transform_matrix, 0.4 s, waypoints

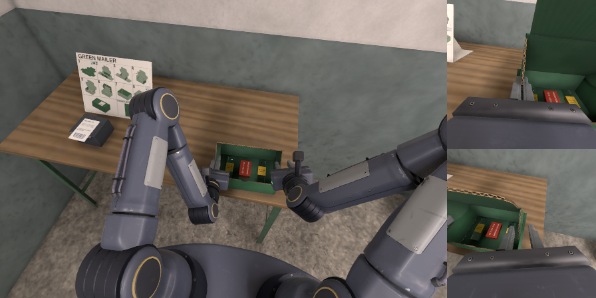R 455 -114 964, 81 12 -57, 23 -97 12, 30. L 473 113 911, 97 2 -23, 2 -100 1, 2. Base. Head 10 54. Camera 45 13 1582, 58 10 -81, 17 -98 0
right matrix: 0.539 0.230 0.810 0.455 0.225 -0.966 0.124 -0.114 0.812 0.116 -0.572 0.964; gripper: 0.030
left matrix: 0.229 0.021 0.973 0.473 0.010 -1.000 0.019 0.113 0.973 0.006 -0.229 0.911; gripper: 0.002
base: 0.000 0.000 0.000
head: 0.175 0.944

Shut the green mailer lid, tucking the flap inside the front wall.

right matrix: 0.488 0.636 0.598 0.462 0.579 -0.748 0.324 -0.119 0.653 0.188 -0.733 0.975; gripper: 0.052
left matrix: 0.227 0.021 0.974 0.473 0.011 -1.000 0.019 0.113 0.974 0.006 -0.227 0.911; gripper: 0.000
